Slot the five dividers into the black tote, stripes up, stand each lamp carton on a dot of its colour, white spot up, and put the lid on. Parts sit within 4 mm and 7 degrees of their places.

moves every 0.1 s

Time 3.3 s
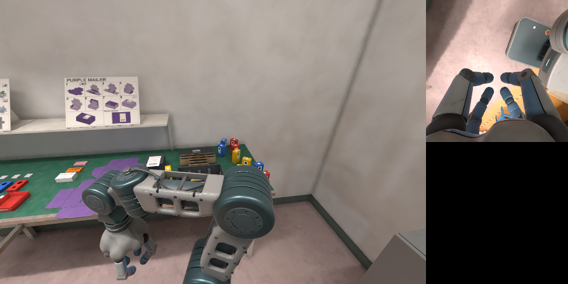C527 R442630320500600500507500400027t500477657i523500658m500523658r477500658e512556306 E469528

R501472500e501478500
R500475500e500478500
R500479501e499478500
R500480501e499478500
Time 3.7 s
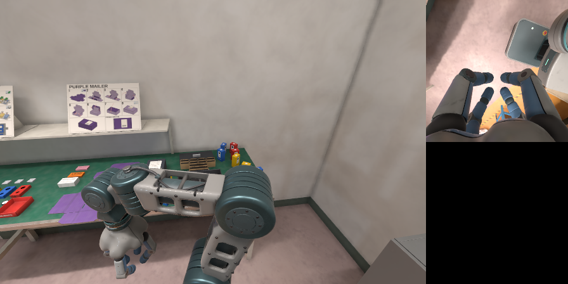C527 R442629320500600500507500400027t500477657i523500658m500523658r477500658e512557306 E469528

R500478500e500478500
R500480499e500478500
R500487500e499480500
hold
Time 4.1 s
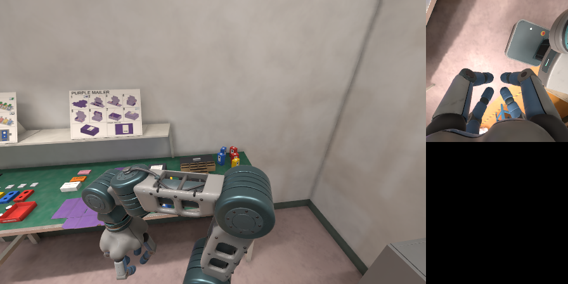C527 R442630320500600500507500400027t500477657i523500658m500523658r477500658e512557306 E469528

hold
hold
hold
hold
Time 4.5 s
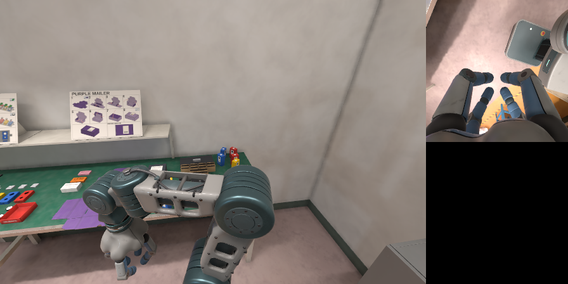C527 R442630320500600500507500400027t500477657i523500658m500523658r477500658e512557306 E469528

B501500499
B506500493
B516500484
B526499473
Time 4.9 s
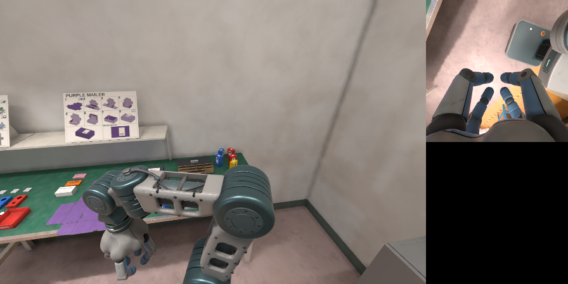C527 R442630320500600501507501400027t500477657i523500658m500523658r477500658e512557305 E469528

B535499464
B542498456
B550498449
B556497443
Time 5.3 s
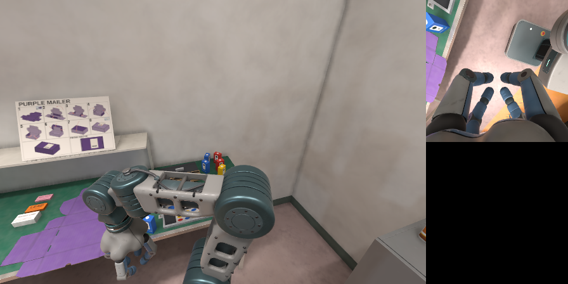C527 R442630320500600501507501400027t500477657i523500658m500523658r477500658e513557303 E469528

R500500502499501500500 B561497438
B564496434
R501500501 B567496432
B567496432
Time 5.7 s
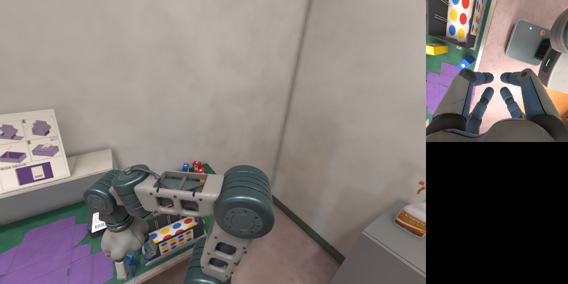C527 R442630320500600500506500400027t500477657i523500658m500523658r477500658e512556306 E469528

B566496434
B563496436
B560496440
B555497446
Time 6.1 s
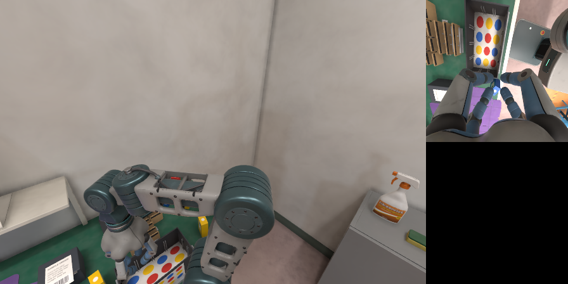C527 R442630320500600500506500400027t500477657i523500658m500523658r477500658e513556303 E469528

B548497453
B540498460
B531498469
B522499479
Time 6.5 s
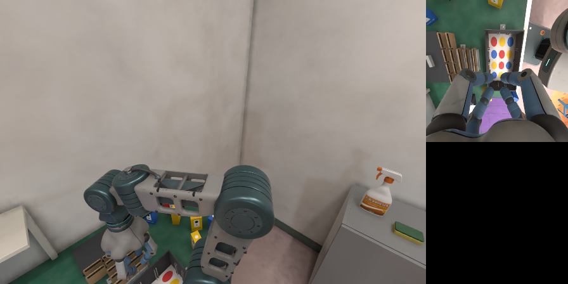C527 R442631320500600499506499400027t500477657i523500658m500523658r477500658e513556304 E469528

R500499498 B513499489
hold
hold
hold
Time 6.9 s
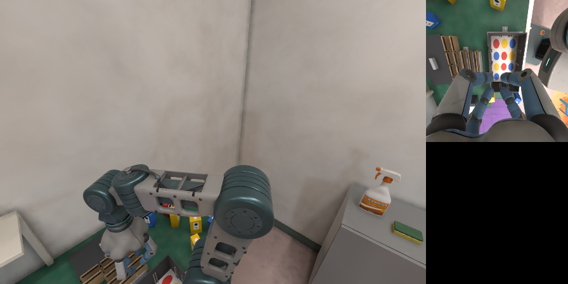C527 R442630320500600500506500400027t500477657i523500658m500523658r477500658e512556306 E469528

R500500500
hold
hold
B500500500 E505504
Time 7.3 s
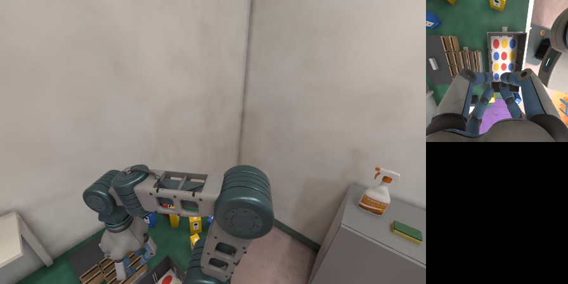C527 R442630320500600500506500400027t500477657i523500658m500523658r477500658e512556306 E469528

E526520
E558544
E589567
E608582
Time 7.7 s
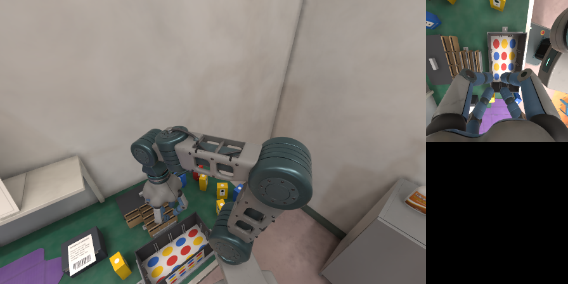C539 R468626333500600500480500402027t500477657i523500658m500523658r477500658e532552301 E484539

E609582
E592569
E559544
hold
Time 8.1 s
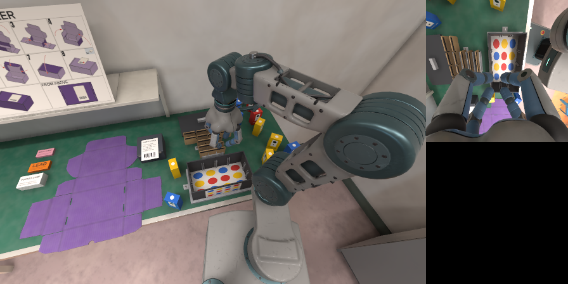C555 R508620341500600500446500416027t500477657i523500658m500523658r477500658e556547288 E505555

hold
hold
hold
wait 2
R498500509
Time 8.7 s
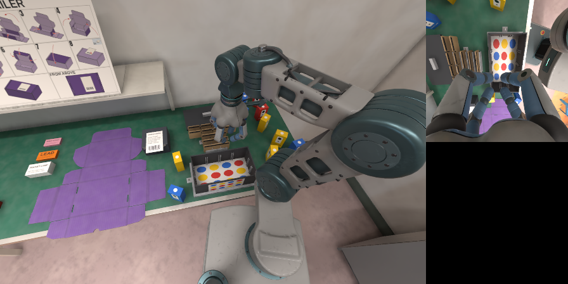C556 R510620341500600500444500417027t500477657i523500658m500523658r477500658e557546287 E506556

R495500520
R490501536
R486501549
R484505557
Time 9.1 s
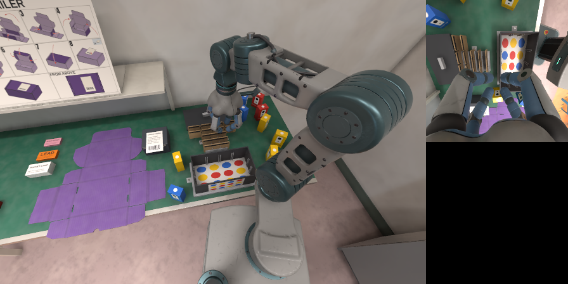C556 R506620355500600499444499417027t500477657i523500658m500523658r477500658e548544298 E506556

R483510559
R484519558
R485527556
R486537549
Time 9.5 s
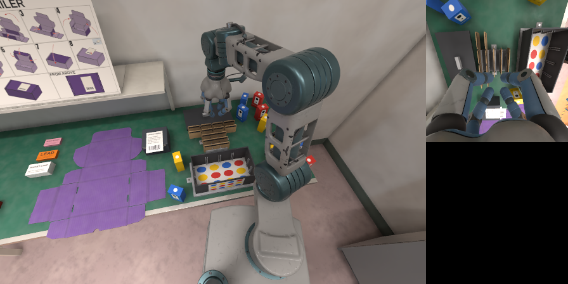C556 R500628379500600498444499417027t500477657i523500658m500523658r477500658e535548319 E506556

R488545541502499500500
R492551530
R495552520
R497548511
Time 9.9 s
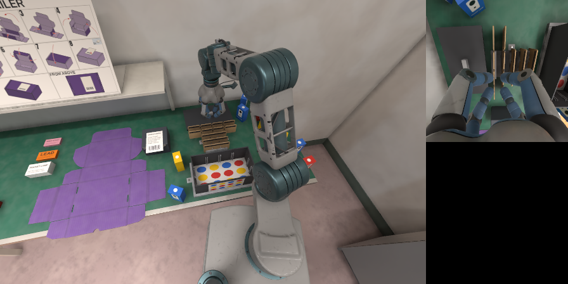C556 R496648393501600499445499417027t500477657i523500658m500523658r477500658e527557334 E506556

R498542506
R499534502
R500527500
R500518500
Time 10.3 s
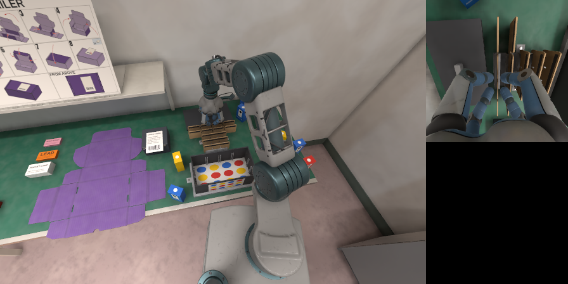C556 R495664395501600499445500417027t500477657i523500658m500523658r477500658e524562340 E506556

R500511500
R500505500
hold
hold
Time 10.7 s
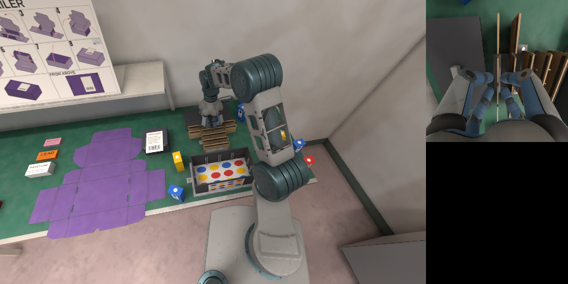C556 R495667395500600500445500417027t500477657i523500658m500523658r477500658e523563341 E506556

hold
R500502499t500505500i495500500m500495500r505500500
R499504498
R499505498t500505500i495500500m500495500r505500500
R500504499t500505500i495500500m500495500r506500500
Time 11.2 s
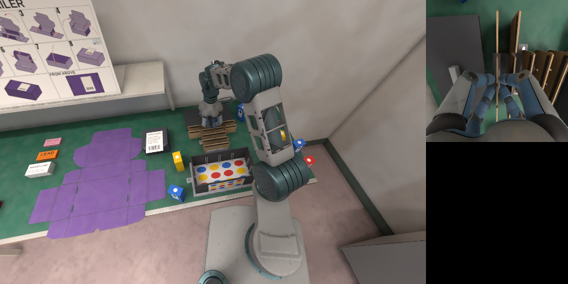C556 R495668394500600500445500417018t500482658i519500658m500518658r481500658e523563341 E506556

Rt500505500i495500500m500495500r505500500
Rt500505500i495500500m500494500r506500500
Rt500505500i494500500m500494500r506500500
Rt500501499i498500499m500498499r502500499
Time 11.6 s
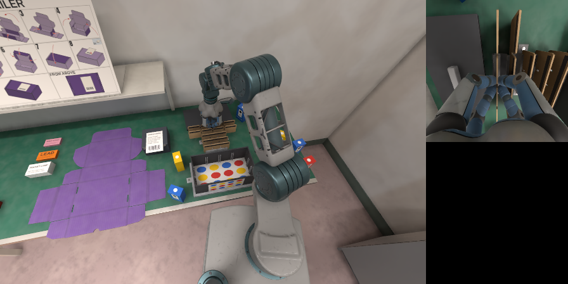C556 R495668394500600500445500417008t500487658i514500658m500514659r487500659e523563341 E506556

R500499500t500507495i489500493m500489493r511500493
R500495500t500513492i479500487m500479487r521500487
R500489500t500517490i474500483m500474482r526500482
R500479500i476500484m500475483r525500483
